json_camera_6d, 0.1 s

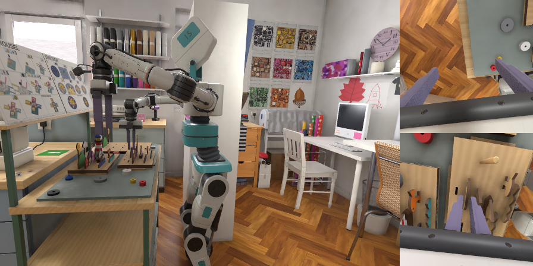R -411 88 1316, -4 98 17, 99 1 15, 15. L -342 -18 787, -4 98 17, -17 -17 97, 128. Base. Camera 416, 4 -98 -17
{"right": {"position": [-0.411, 0.088, 1.316], "rotation": [-0.144, -0.173, 0.974, 0.989, 0.013, 0.148], "gripper": 0.015}, "left": {"position": [-0.342, -0.018, 0.787], "rotation": [-0.985, -0.006, -0.171, -0.167, -0.173, 0.971], "gripper": 0.128}, "base": [0.000, 0.000, 0.000]}

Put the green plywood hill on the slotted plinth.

{"right": {"position": [-0.410, 0.045, 1.309], "rotation": [-0.144, -0.174, 0.974, 0.989, 0.010, 0.148], "gripper": 0.015}, "left": {"position": [-0.342, -0.019, 0.787], "rotation": [-0.985, -0.007, -0.171, -0.167, -0.173, 0.971], "gripper": 0.128}, "base": [0.000, 0.000, 0.000]}
